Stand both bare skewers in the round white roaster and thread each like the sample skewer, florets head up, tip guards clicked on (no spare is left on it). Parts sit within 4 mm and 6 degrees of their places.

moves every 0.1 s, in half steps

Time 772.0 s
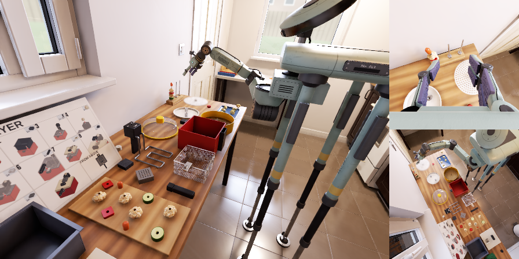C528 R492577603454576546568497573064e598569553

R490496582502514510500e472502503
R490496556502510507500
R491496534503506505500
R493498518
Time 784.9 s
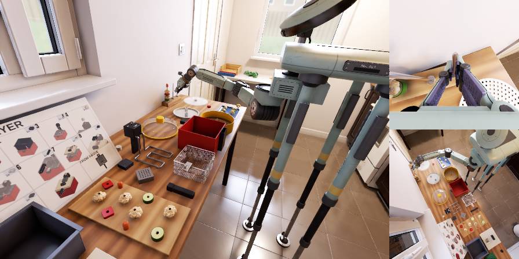C528 R470617623452575546570500572004e579588554

R511500527
R514500527
R515500525
R514500524
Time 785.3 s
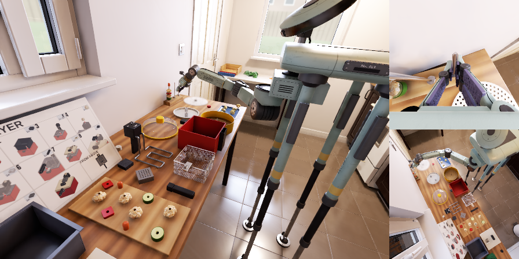C528 R473617629452574546570500572004e578588554

R512500520
hold
R503500503
hold
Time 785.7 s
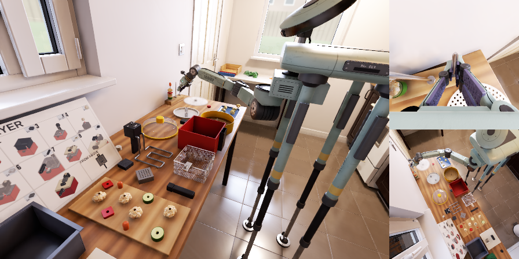C528 R475617632452574546570500572004e578588554

hold
R500494500
R498486499
R498476499
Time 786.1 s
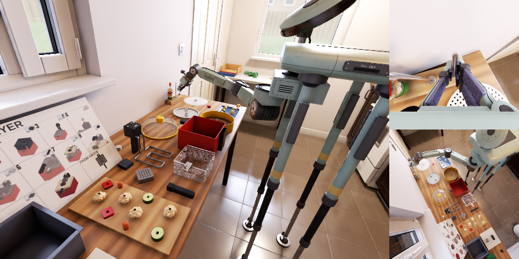C528 R475615632452574547570500572004e578587554

R498472499
R498466499
R500462500
R500466500
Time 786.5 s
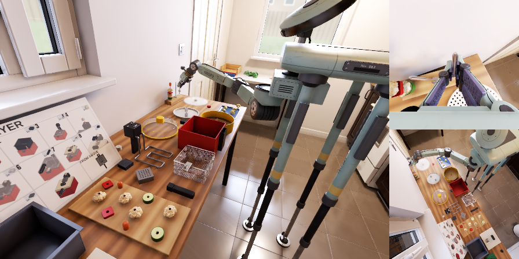C528 R475607632452574547570500572004e577584554

R500478500
R500490500
hold
R500498500
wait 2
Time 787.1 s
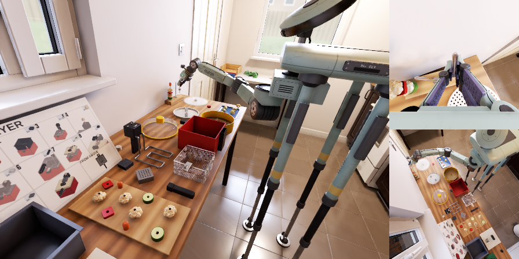C528 R474605632452574547570500572004e576582554

hold
R506496489500498500500e514496501
R512492476500496500500e532494502
R522486454500492500500
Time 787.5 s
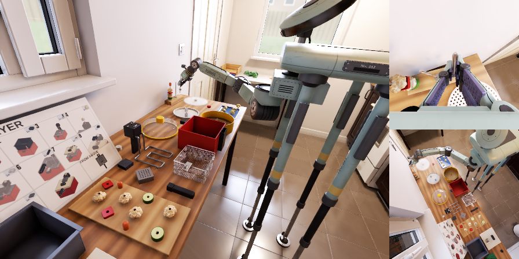C528 R476604628451574546568500573004e580582555

R531486433501488498500
R541490417501486498500
R544494407498484499500
R547500404498484499500e580514490
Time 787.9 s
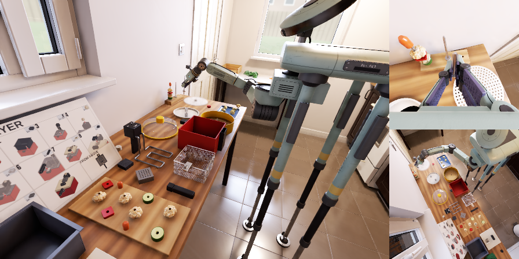C528 R485602610447574542560499580004e597584555

R543504409498486499500e574508488
R540506416e558510488
R535506428e546510488
R525502450
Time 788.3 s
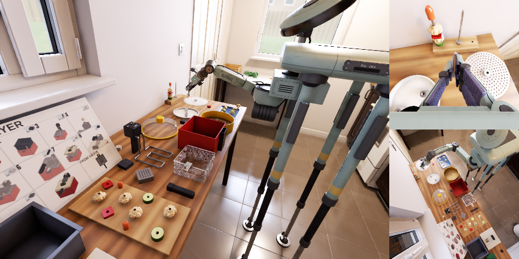C528 R494603593445574539557498582004e610587552

R515502469
R507504482
R503502490
hold
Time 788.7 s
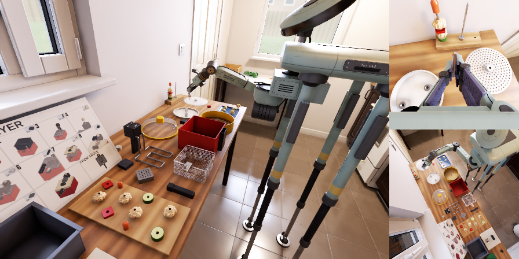C528 R495603589445574539556499583004e613587551

hold
hold
R500498500
hold
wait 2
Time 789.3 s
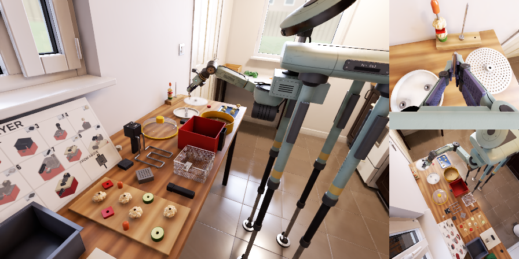C528 R496603590445574539556499583004e613587551

R498500490
R496502476
R492504455
R488504439
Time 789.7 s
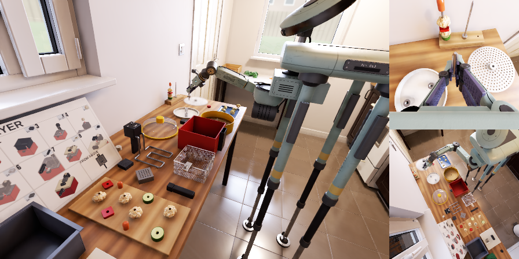C528 R495603584445574539556499583004e613588551

R485506426
R485508426e490492502
R488512436
R489516450
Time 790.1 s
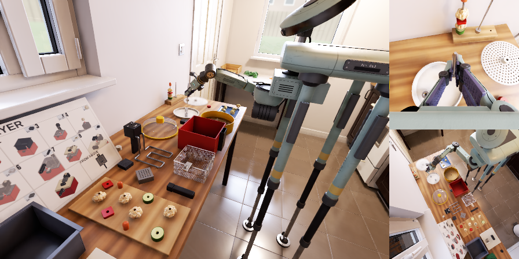C528 R492605569445574539557498582004e611587552

R494522472
R497524487
R500524497
R500524500
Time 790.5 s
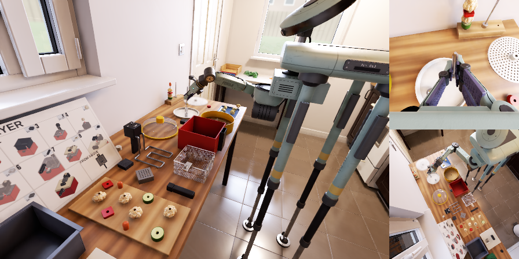C528 R491610565445574539556499583004e611589552

R500526500
R498528499
R498524499
R498514499
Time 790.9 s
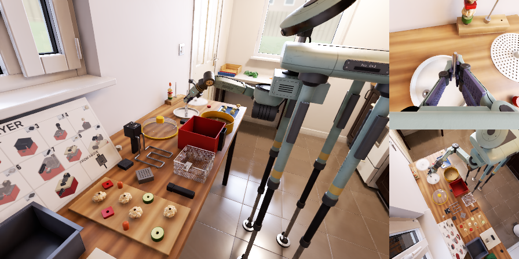C528 R491616565445574539557498582004e612593551

hold
R500502497
hold
hold
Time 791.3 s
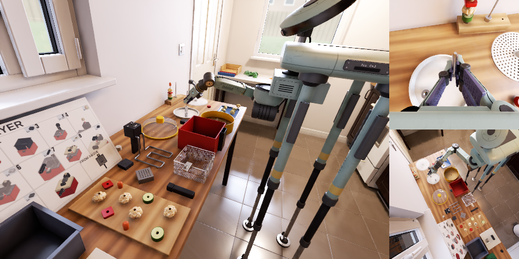C528 R491617565445574539557498582004e612593551

R498500499500500500515
hold
hold
hold
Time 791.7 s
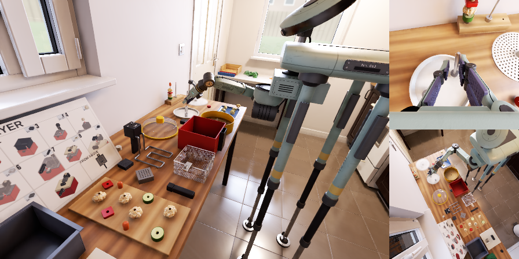C528 R491617565445574539556498582021e611593551

hold
hold
R507492495
R517484488
R533468478
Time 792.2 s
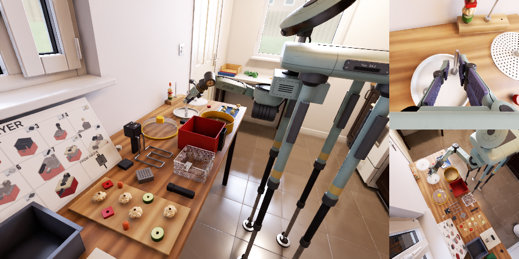C528 R493615564445574539557498582021e613592551

R545452470
R552436470
R552426480500500500523e538460487
R539426506e530458491
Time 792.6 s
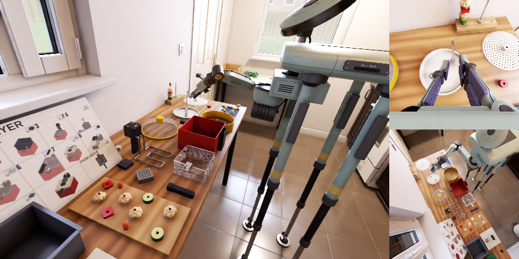C528 R504602558445574540557498582021e621586549

R519432534498502499500
R496444562497504500500
R477458582499506502500
R464474592500506500500
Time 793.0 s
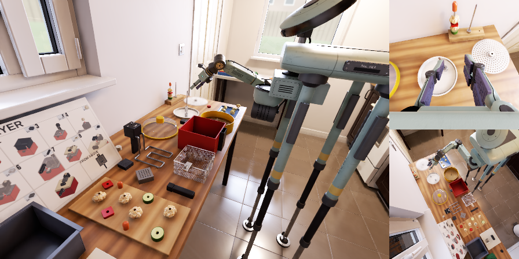C528 R504590570446574540559499581044e619580549

R456490593502506501500
R450506591500506503500e449494515
R448516587
R445524584502504501500
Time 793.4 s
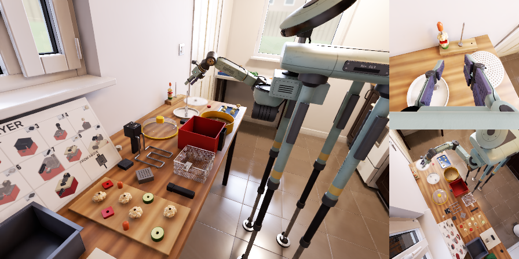C528 R493590590447574541561500579044e608579553

R444530578502506501500
R449530569
R457528556
R471522536502502501500
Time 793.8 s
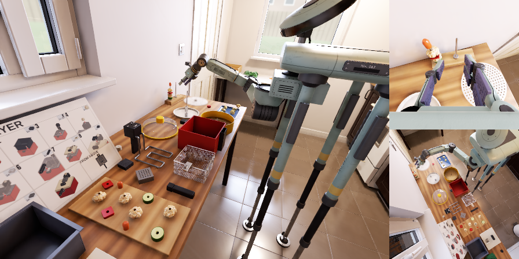C528 R482596605448574542563500577044e595581555

R481514523
R489508514
R494504508
R497502503
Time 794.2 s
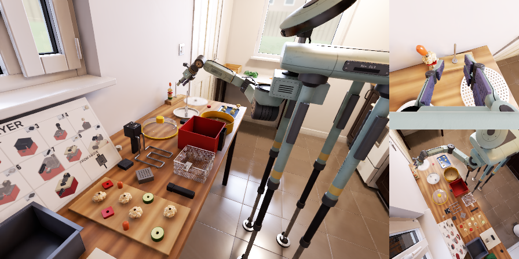C528 R479598608448574543564500577044e592582555

hold
hold
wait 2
R496510505500502500482e497496500
R488524511500502500478
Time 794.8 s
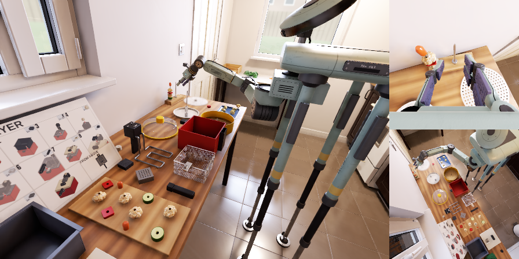C528 R479599609448574543564500577044e592582555

R481538518
R475550524
R472554529
R471550526
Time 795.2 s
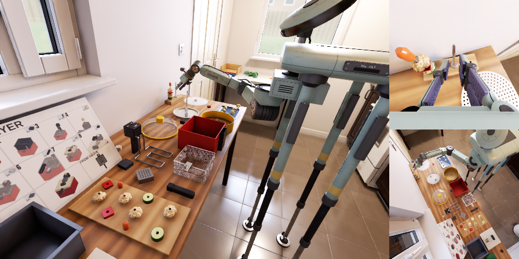C528 R473609614448574543564500576022e586586555

R474544523
R479538519
R484524513
R491510508
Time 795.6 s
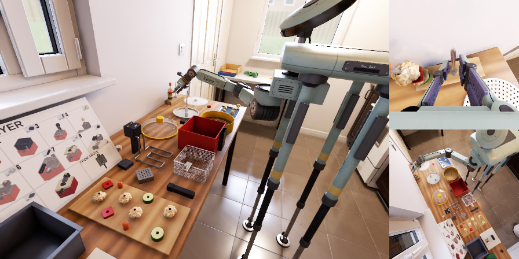C528 R469617618449574543564500576022e581590554

R495502503
hold
R500500500
R500500500502500501478
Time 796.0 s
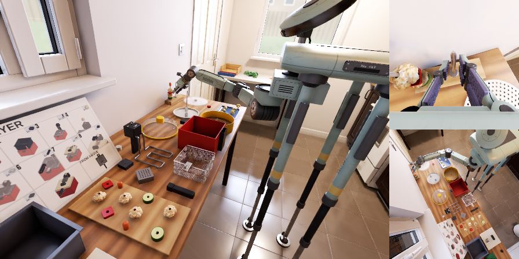C528 R468617618448574543564500576022e580590554

hold
hold
hold
hold
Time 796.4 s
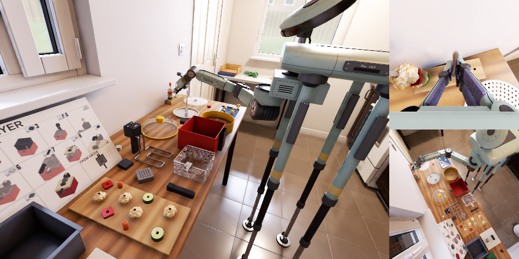C528 R468617618448573544564500576005e580590554

hold
hold
hold
hold
